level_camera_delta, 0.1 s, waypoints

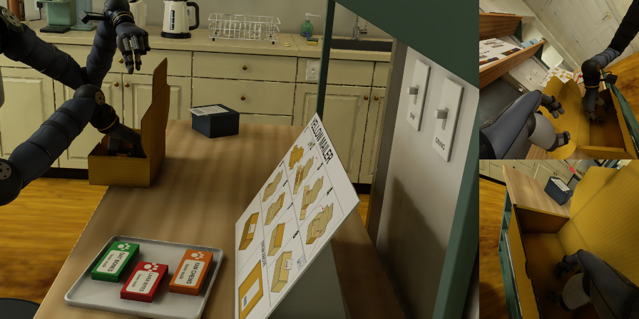R -266 547 1344, -2 100 -1, 78 2 63, 30, tips 15 24 124, 24 69 126, 6 70 126, -10 40 66, -21 39 59. L -276 316 1505, 23 92 -32, -37 39 84, 33, tips 15 -22 125, 23 -71 126, 6 -70 126, -10 -40 66, -21 -39 60. Base. Camera 1425, 2 35 94, 100 -5 0

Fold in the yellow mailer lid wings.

R499517497497499504509t499500500i502517502m500501501r500500501l500500501 L508485496498496499496t500495499i500502499m500503499r500500501l500500499 B500500500
